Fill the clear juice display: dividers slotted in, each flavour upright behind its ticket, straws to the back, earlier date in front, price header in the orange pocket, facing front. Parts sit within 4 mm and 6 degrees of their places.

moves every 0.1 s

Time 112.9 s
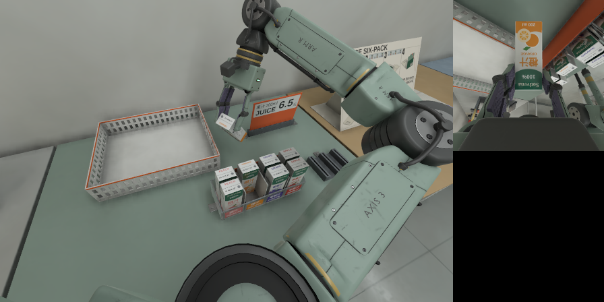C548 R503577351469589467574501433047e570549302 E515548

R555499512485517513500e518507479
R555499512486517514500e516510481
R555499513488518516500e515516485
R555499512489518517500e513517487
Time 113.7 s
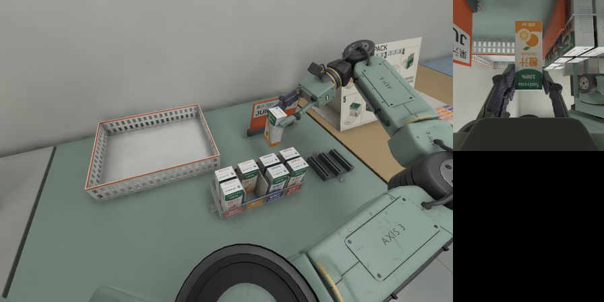C548 R537581358419551471534500406047e583563288 E515548

R459522490498503504500e509515486
R448524488e506512489
R449524488e504511493
R459523490e503512495
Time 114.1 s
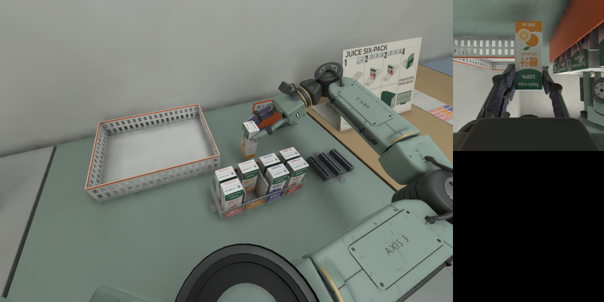C548 R517591354418549471534500406047e585568284 E515548

R470520492e502510497
R484511496e501505498
hold
R499500500
hold
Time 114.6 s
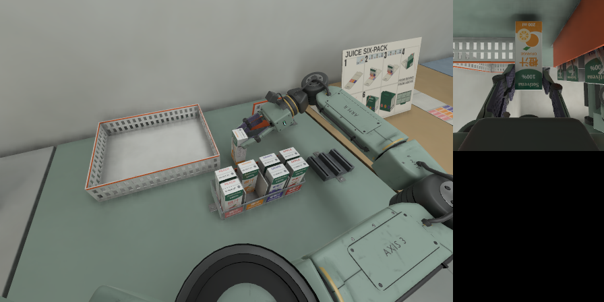C548 R511595352418550471533500406047e586571283 E515548

hold
hold
R501503501
R502508501500500501500
R502510501
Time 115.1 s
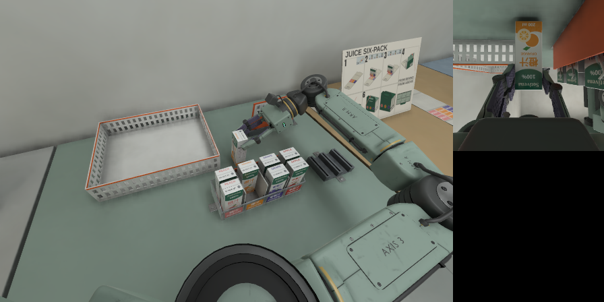C548 R511598352418549471534500406047e586572283 E515548

R501508500
hold
hold
hold
R500500500500500500513
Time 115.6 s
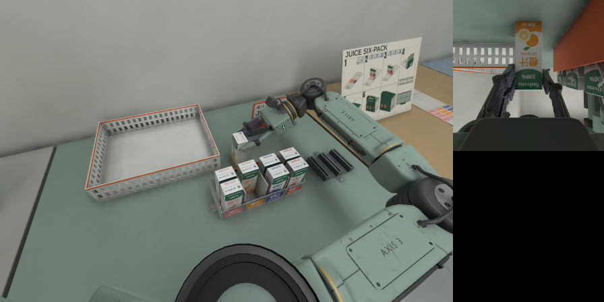C548 R511599352418549471534500406047e586574283 E515548

hold
hold
hold
hold
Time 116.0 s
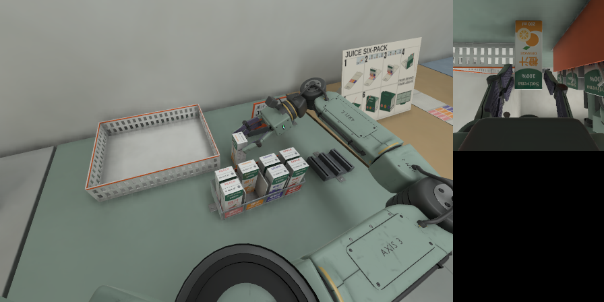C548 R511599352418549471534500406060e586574283 E515548

hold
R500500500502500494500
R498498499506500484500
R496496498509500476500
